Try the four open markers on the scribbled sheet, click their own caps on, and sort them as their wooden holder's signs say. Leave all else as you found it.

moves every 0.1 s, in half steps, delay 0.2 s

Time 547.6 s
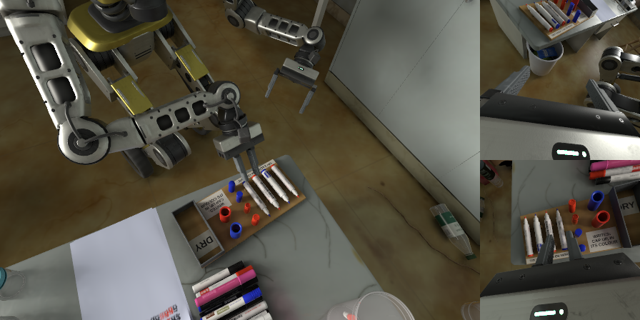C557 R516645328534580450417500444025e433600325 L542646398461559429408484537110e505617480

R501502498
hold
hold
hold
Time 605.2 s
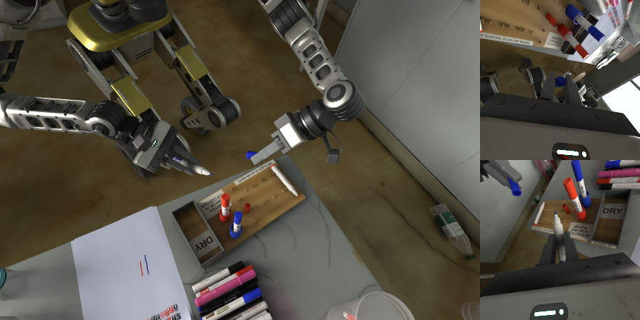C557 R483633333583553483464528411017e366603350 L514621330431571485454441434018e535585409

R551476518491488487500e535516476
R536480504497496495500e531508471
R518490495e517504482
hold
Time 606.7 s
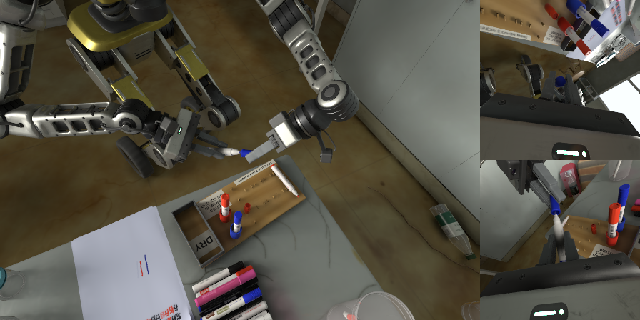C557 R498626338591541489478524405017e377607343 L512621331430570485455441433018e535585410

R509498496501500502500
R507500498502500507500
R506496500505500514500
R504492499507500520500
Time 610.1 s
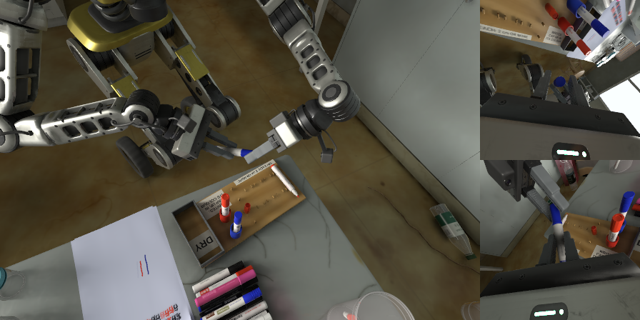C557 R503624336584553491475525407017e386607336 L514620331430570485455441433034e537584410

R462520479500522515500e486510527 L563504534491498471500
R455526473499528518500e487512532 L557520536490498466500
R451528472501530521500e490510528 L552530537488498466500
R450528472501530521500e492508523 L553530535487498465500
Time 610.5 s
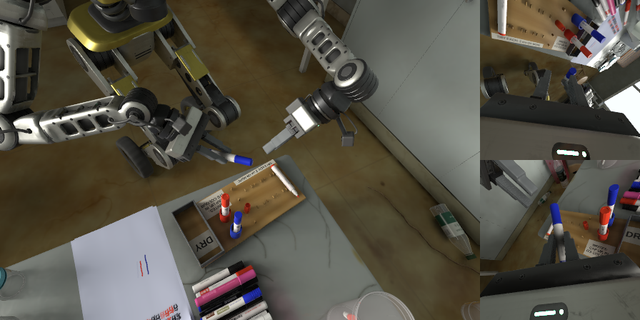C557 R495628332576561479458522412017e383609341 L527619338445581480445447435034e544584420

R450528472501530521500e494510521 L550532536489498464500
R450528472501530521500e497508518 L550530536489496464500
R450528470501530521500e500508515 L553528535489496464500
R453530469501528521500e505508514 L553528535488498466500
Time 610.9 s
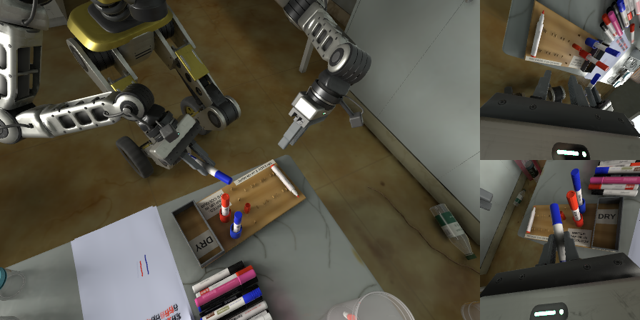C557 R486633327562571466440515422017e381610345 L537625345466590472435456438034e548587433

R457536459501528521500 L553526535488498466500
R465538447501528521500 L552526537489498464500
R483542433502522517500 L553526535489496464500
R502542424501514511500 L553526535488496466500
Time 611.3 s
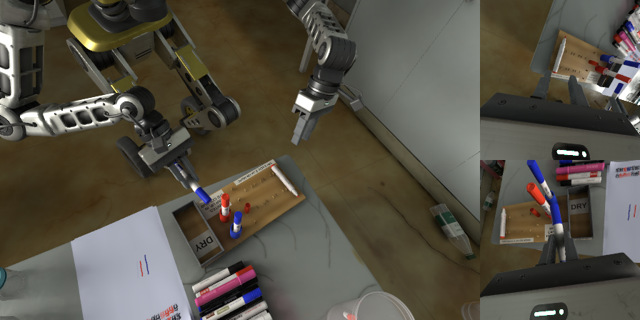C557 R476640319542579456423505436017e383612346 L548631352490593464426469440034e551588446

R516538424 L553526535488498466500
R522532433499502502500e531502484 L553524535487498463500
R520524449 L552522537487498463500
R515516467 L550522536488496466500
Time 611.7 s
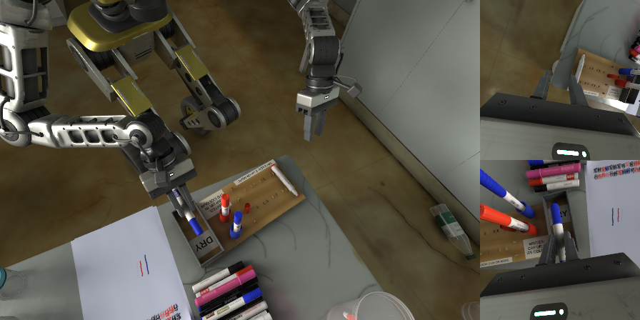C557 R477648303533582453418500443017e390612342 L560636360515589456421484441034e551589458

R509506482 L544518530491496471500
R503502495 L531514523494498478500
L517506513495500486500
hold
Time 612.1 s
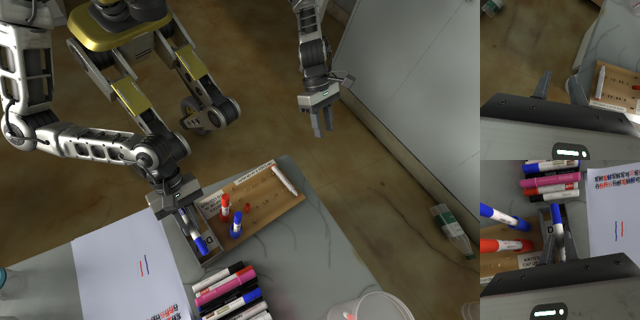C557 R480651297532582453417500444017e392612340 L569640367536579450420498440034e549590467

hold
hold
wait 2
R500512500
R500524500499502498500
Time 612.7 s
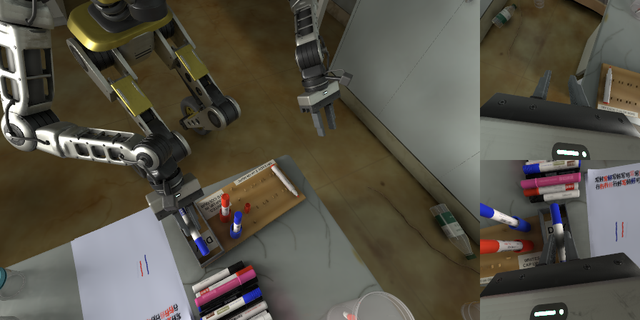C557 R480651297532582453417500444017e392612340 L571641368539577449420500440034e549590468

R502534501
R500536500
R500530500
R500522500500500500510
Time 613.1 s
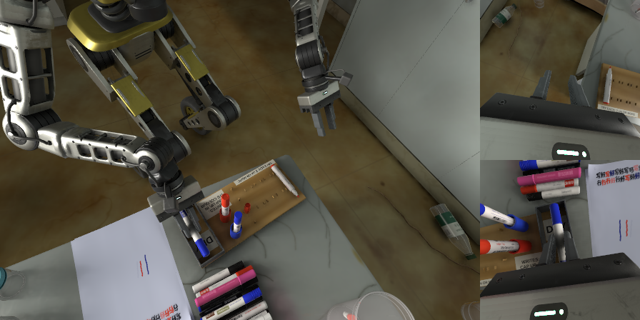C557 R480658297533581452417500444017e392613342 L571641368539577449420500440034e549590468

R500512500500500500504
hold
hold
R500500500
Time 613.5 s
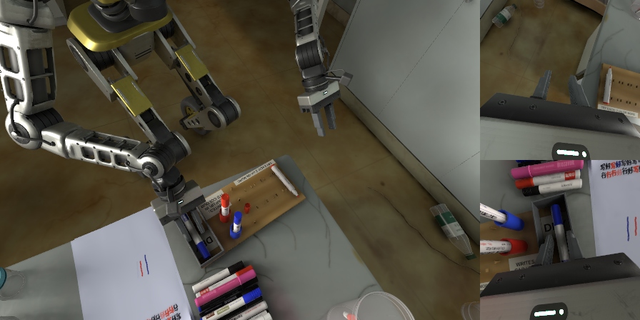C557 R480661297533581452417500444021e392614343 L571641368539577449420500440034e549590468

hold
hold
hold
hold
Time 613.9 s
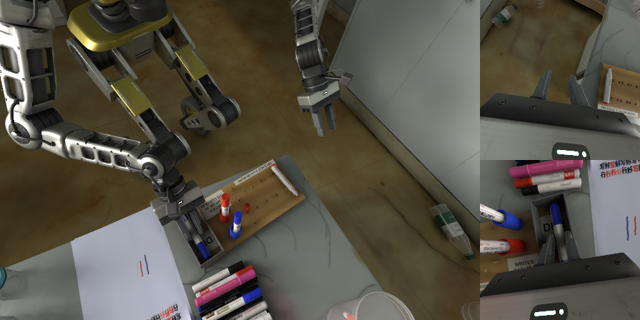C557 R480661297533581452417500444021e393614343 L571641368539577449420500440034e549590468

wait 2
R499486502
R497470505
R487450524e482496504
R484440545e478498511
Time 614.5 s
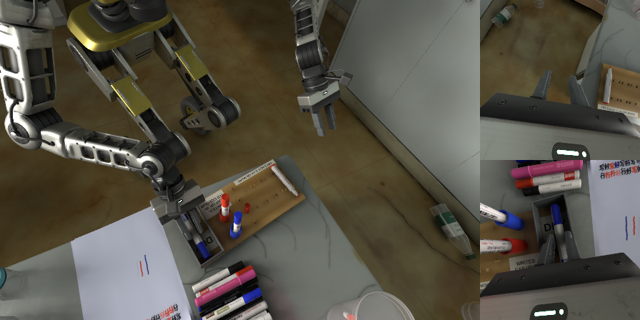C557 R480658298533581452417500444021e392613342 L571641368539577449420500440034e549590468

R512446561496500499500e505510518
R548464567495500497500e543524526
R577480568493500494500e570532531
R588490565495500497500e582528533
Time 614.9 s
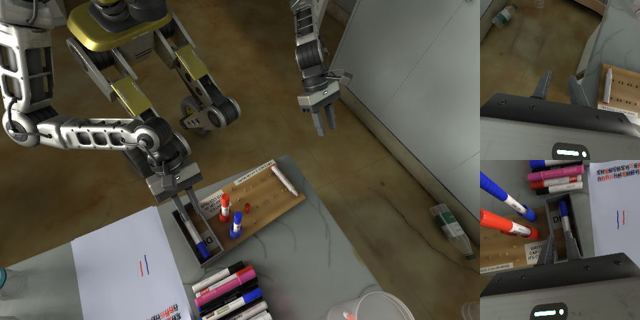C557 R483647309534580450417500444021e393615346 L571641368539577449420500440034e549590468

R594496560497500497500e591522531
R597498555e594514529
R598502553498498499500e595506525
R598502553498498499503e595490503
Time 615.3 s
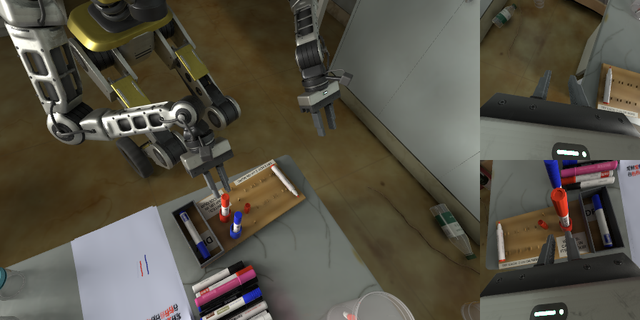C557 R502646322535578448417501444021e412620353 L571641368539577449420500440034e549590468

R598502553e594480490
R596502551e596476497
R594502550e595472509 L500502500
R589502547e588470518
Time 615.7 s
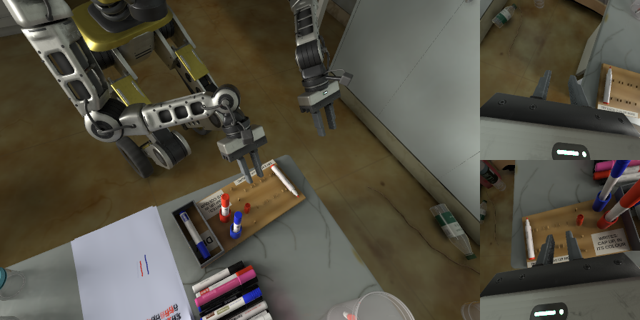C557 R523646333536577447417500444024e433617353 L571641368539577449420500440034e549590468

R569500537e569472514
R545500525e545478510
R522500510
hold
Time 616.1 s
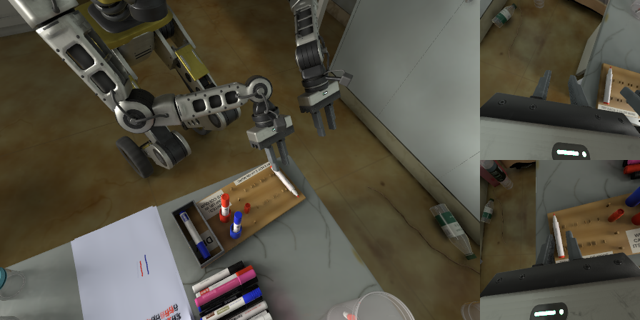C557 R538647341536577447417500444024e448611356 L571641368539577449420500440034e549590468

hold
hold
hold
R503510495
R507524489
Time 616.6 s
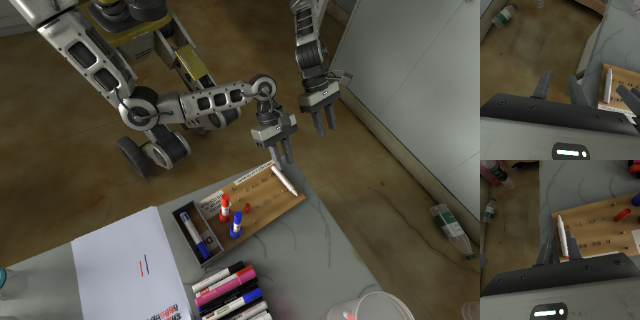C557 R539647342536577448417500444024e448610356 L571641368539577449420500440034e549590468

R513542483
R514554477
R514552479501500502500
R510542486
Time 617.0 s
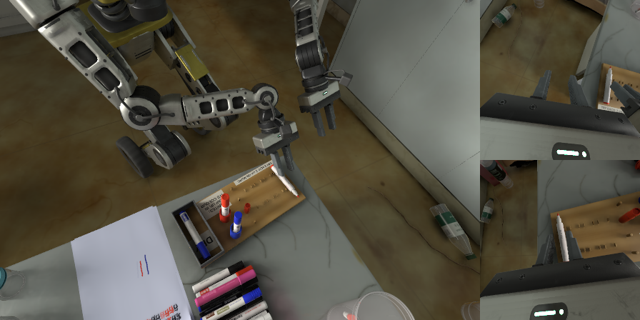C557 R541655338536577447417500444024e450610356 L571641368539577449420500440034e549590468

R506530491
R503520495
R502508499
hold
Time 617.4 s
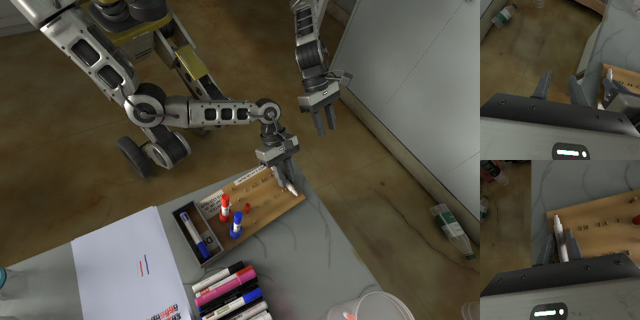C557 R542662336535578448417500444024e452608357 L571641368539577449420500440034e549590468

R500502500500500500476
hold
hold
R498502499
hold
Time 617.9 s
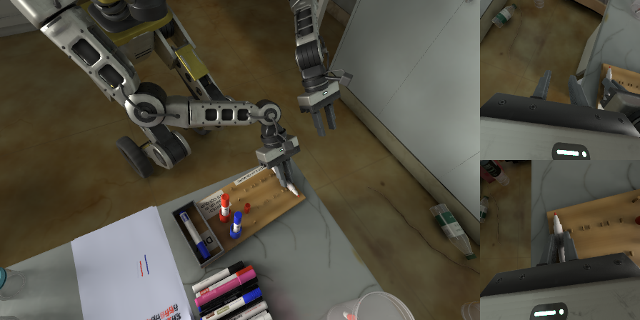C557 R543662336535578448417500444015e452608357 L571641368539577449420500440034e549590468

hold
R494488507
R488470513
R481444524
R466428528
R440436517504502501500
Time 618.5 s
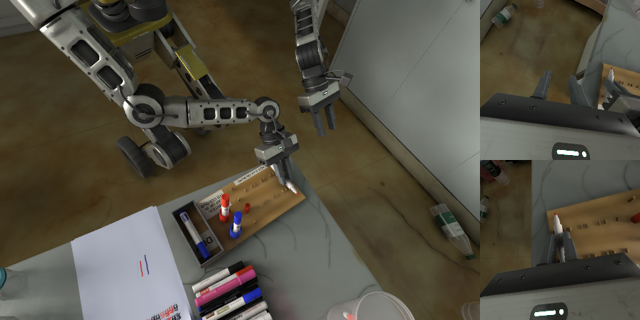C557 R541658338535578448417500444015e449610356 L571641368539577449420500440034e549590468

R416454498507504504500
R401472484509506505500
R397484476511506505500
R394490471511506507500
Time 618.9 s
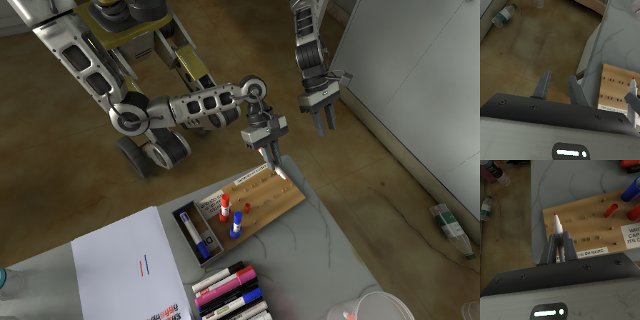C557 R527645340534580450417501445015e437615352 L571641368539577449420500440034e549590468

R394490469511506507500e416514480 L499500498
R396490470511506507500e415508483 L489500489500502500500
R397490468511506507500e415500479 L473502476500506500500
R399492460512506508500e416492475 L451504460500510500500
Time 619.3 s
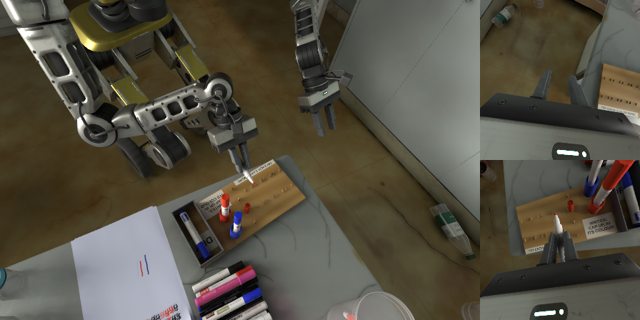C557 R502643334528586456414502449015e419618347 L570641367538577449420500440034e549590467

R403494451514508508500e420488474 L432506444500514500500
R410494441516508509500e429482473 L419506433500518500500
R417496432518508509500e437476471 L417508430500518500500
R423500425520508510500e446474471 L415506430500518500500
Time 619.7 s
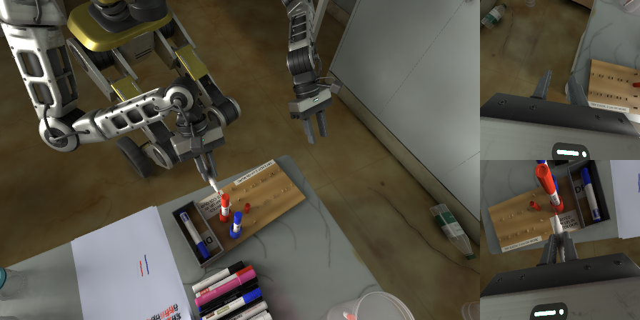C557 R484641326522590463412502453015e402615342 L559642358534577446415500447034e547595458

R428500423520510510500 L417506432500520500500
R430500423520510512500 L417506432500520500500
R430500423520510512500 L417506432500518500500
R428500421520510510500e472472474 L415506430499518502500
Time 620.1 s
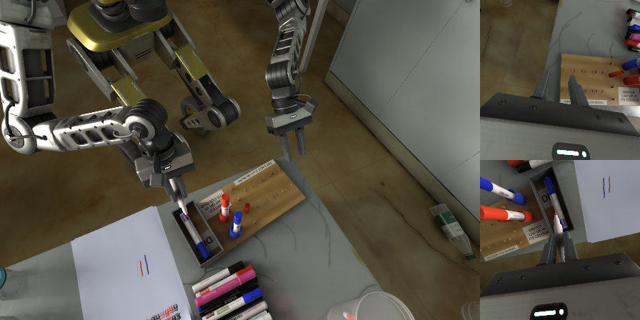C557 R468641310514596476409503459015e391609335 L541643343526577442409500459034e542599444

R428498421520510510500e478472475 L415506432499518502500
R430502423520510512500e484472475 L416506434500518500500
R433510426518508511500e484464467 L423504438500518500500
R445538442514506508500e484468473 L443506451500514500500
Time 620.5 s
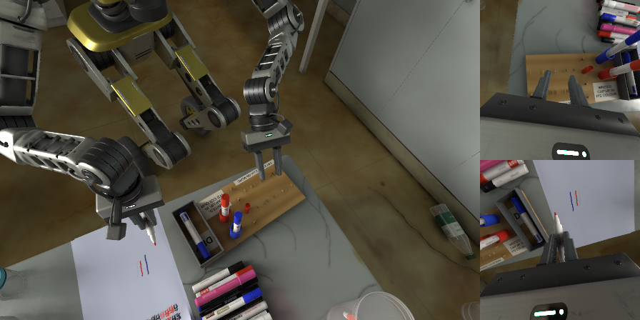C557 R452641293505599490406502466015e386603329 L523645328518577439404500472034e535601429

R461562459509506505500 L463504469500508500500
R479562478505504503500 L481502485
R494546492
R501524498
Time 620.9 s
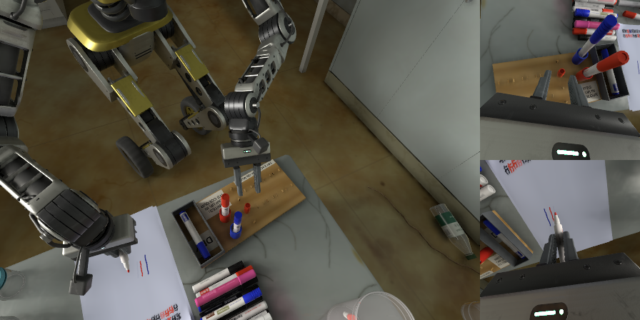C557 R442650282500600500404500470015e385599326 L512646319513577438402500480034e530600421

hold
hold
hold
hold
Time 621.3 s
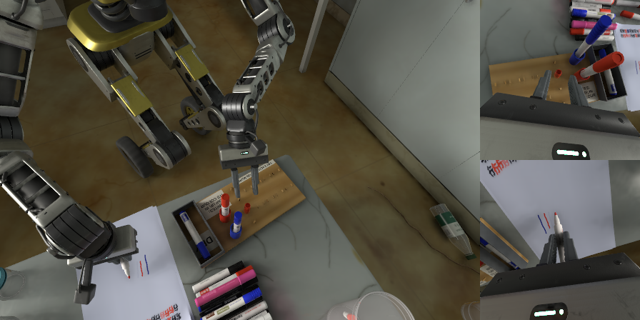C557 R442654282499600500404500470015e386600327 L512646319513577438402500480034e530600421

R500510500 L502514494
R500520500501498498500 L504530486
R500520500 L504548478
R500514500 L507554475498500499500
L506546477
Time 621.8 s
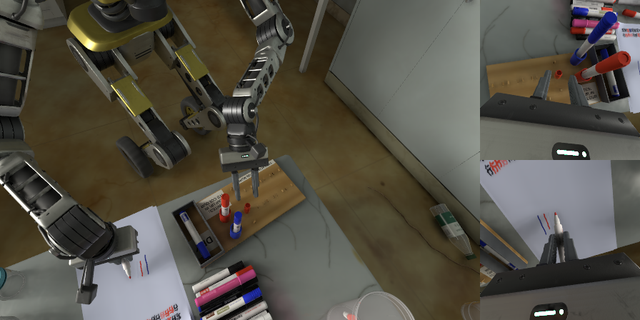C557 R442657282500600500405500470015e386600327 L513651316513577438402500480034e528601419

L504528485500500500466
R498502506 L500512492
R497502510
R496502514
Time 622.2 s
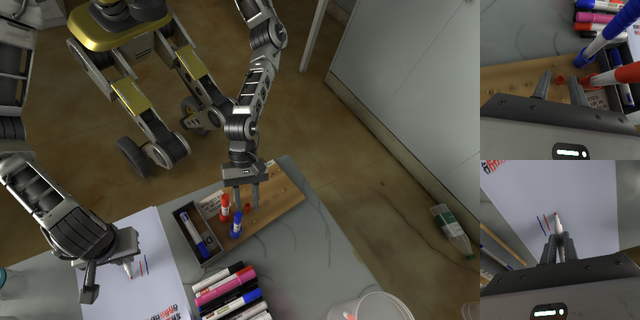C557 R442658282500600500405500470015e385601328 L514658313513577437402500480016e524601416

R496502514500500500500
R496502514
R494500513
R494500513
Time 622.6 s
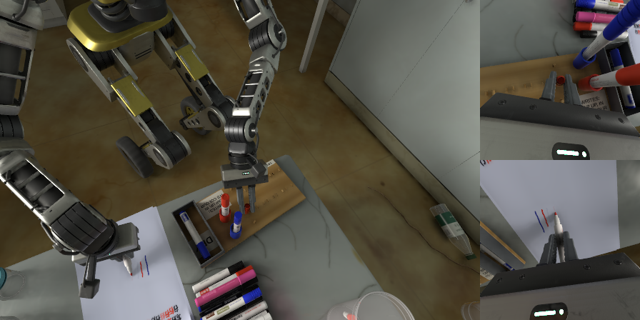C557 R441658285501600499405500470015e383601329 L513658313513577437402500480016e524601416

R496500514
R496502514 L502490501
R496502514 L502476501
R495500511 L500458500
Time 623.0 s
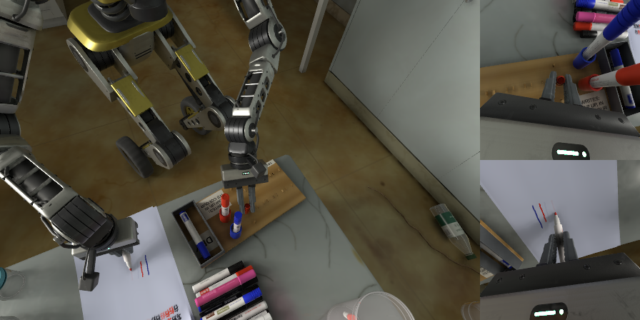C557 R440658288501600500405500470015e381601330 L513658313513577437402500480016e524601416

R497500512 L498452499e512494503
R494502513 L500456500
R497502512 L500468500
R498500508 L501482498
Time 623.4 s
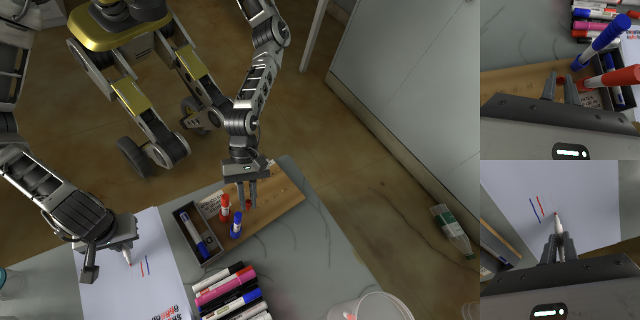C557 R439658290501600499405500470015e379601331 L513648313513577437402500480016e527600416

hold
hold
hold
hold
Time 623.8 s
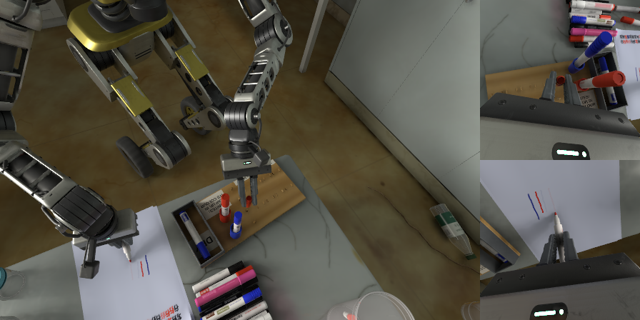C557 R439658291500600500405500470015e379601332 L513646313513577437402500480016e528599416

R499486502497496495500 L501494504504498507500
R501470504493492488500 L504488509510496517500
R505458512488486482500e460486518 L505482514514494525500
R514454518485482477500 L504480516517492529500
R524456527484480475500 L504478518517492529500
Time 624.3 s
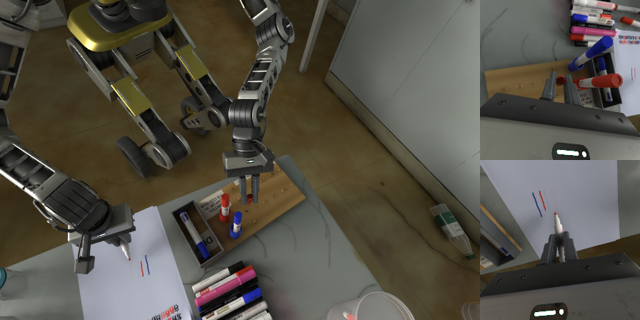C557 R439653292508600495407506464015e374598333 L514644314506581442403491477016e529597416

R534464534484480473500 L505478518519492530500
R545474541484480473500 L504478518519490530500
R550480545484480475500e484512535 L504476516519490530500
R553484548484480475500e490516537 L504476516517492529500
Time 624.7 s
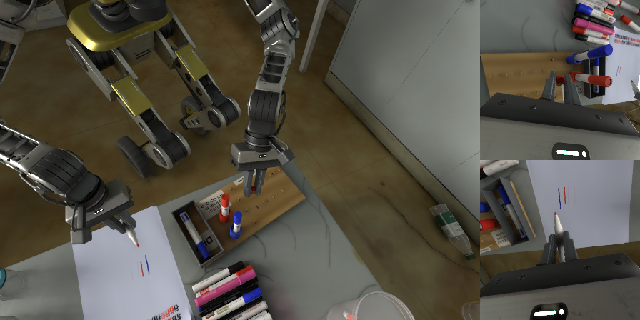C557 R447644300531594485417519448015e366597339 L515639318488588455410471467016e532594415

R555484550484480473500e492516537 L504474516517492529500
R554484552484480473500e492514537 L504474516519492530500
R554484552483480473500e495514536 L502474515519492530500
R555482550482480474500e497514534 L502474517519492530500
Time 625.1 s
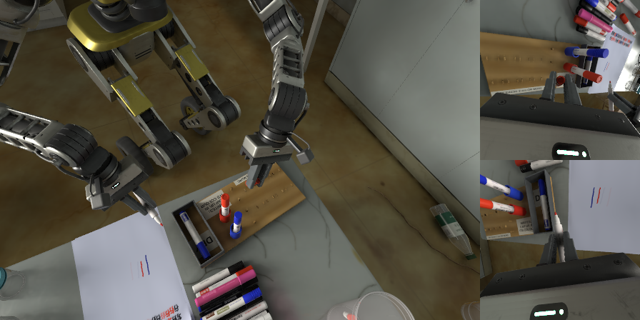C557 R457641310548586481428526435015e364600347 L516634321473589464419459458016e533591413

R555482550484480475500e494506521 L502474517517490529500
R554482552484478473500e491492502 L502474515517492529500
R552482553484478473500e490488491 L502474515519492530500
R552480553484480473500e498496493 L504472516519492530500
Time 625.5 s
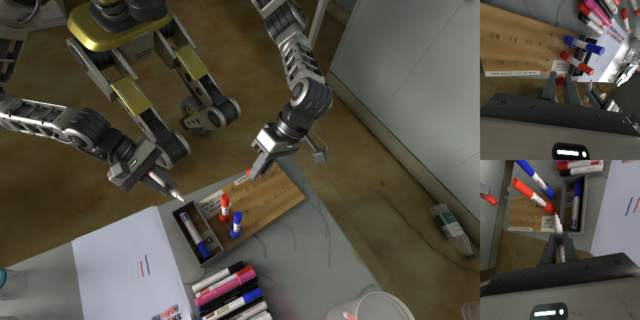C557 R471637322568570480447529420015e363601351 L516628325454585474434448446016e534589411

R552480553484480473500e505502495 L504472516517492529500
R554480554484480473500e509508498 L498474516517492529500
R554480552484480475500e516510496 L491478518517492527500
R558478547484480475500e525516490 L481490518512494518500
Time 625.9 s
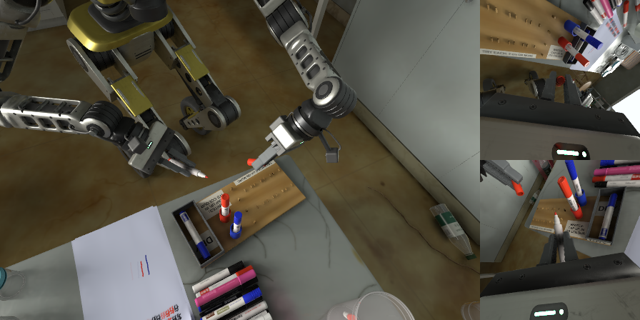C557 R480633332582555483462528412015e364601350 L516622328439577481448443437016e534586409

R560474537485482477500e534518480 L475500514506498510500
R553476518491490487500e537518477 L483504508
R537480500497496495500e532512480 L495502503
R520490495
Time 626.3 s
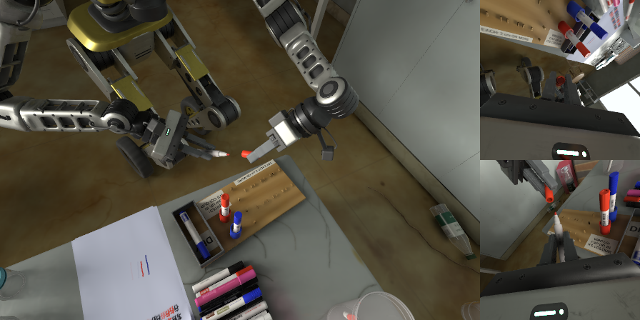C557 R494628339590541488477523405015e371605347 L512621331432572483455442432016e533588410

hold
R500500500 L500500500
hold
hold
hold
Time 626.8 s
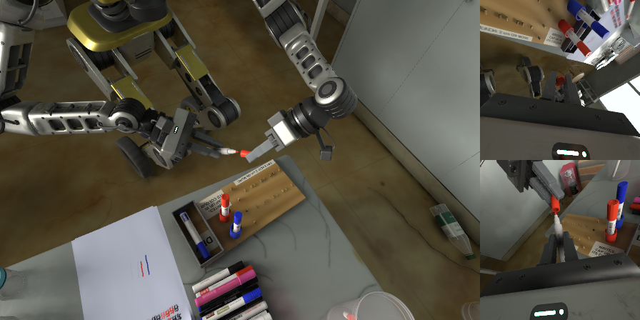C557 R495627339591541488477523405015e373606346 L512621331433572483455442432016e533588410

hold
R507498498
R514496493
R517496492501500502500
R516496494
R516494496
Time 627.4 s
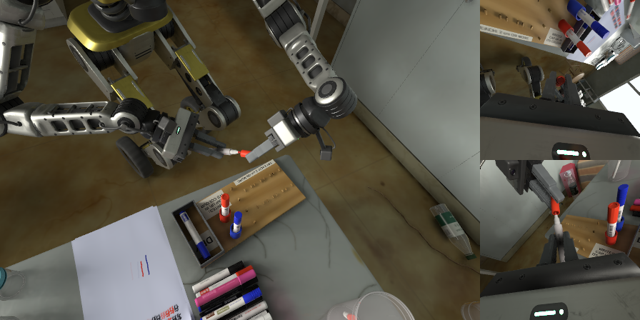C557 R497626338590541489477524406015e376607344 L512621331433572483455442432016e533588410

R514494495
R512498495499500502500
R509500496501500504500
R505496497505500514500
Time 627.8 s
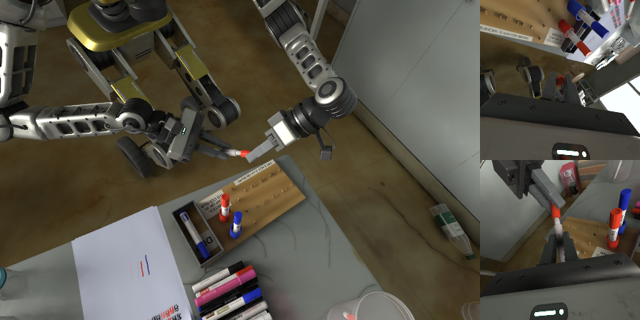C557 R500626337590542489477524406015e379608343 L512621331433572483455442432016e533588410

R502492499509500521500
R501494498506500516500
hold
hold
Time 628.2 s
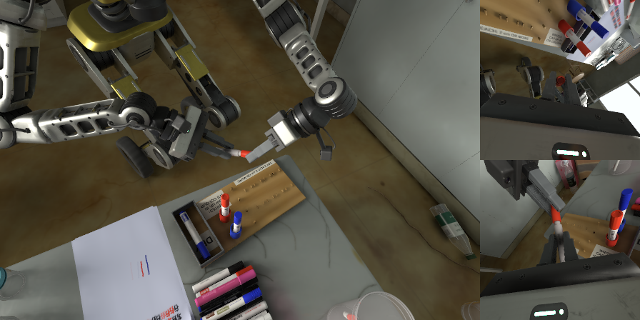C557 R501624337585552491475525407015e383607338 L512621331433572483455442432016e533588410

hold
R500500500
R502500499
R514494495
R525490490501500502500e532512496
R532488488e541512492
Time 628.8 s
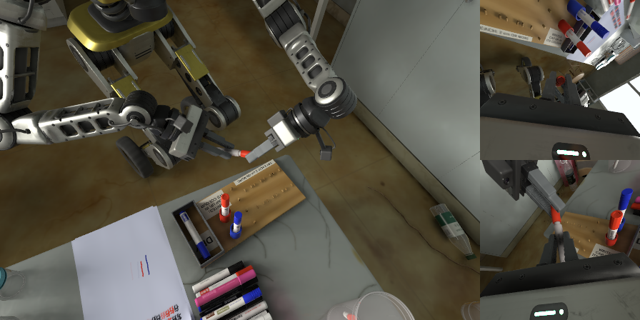C557 R502624336585552491475525406015e385607337 L512621331433572483455442432016e533588410

R535484485500502500500
R531486486 L484502504501502502500
R520488489
R506494493
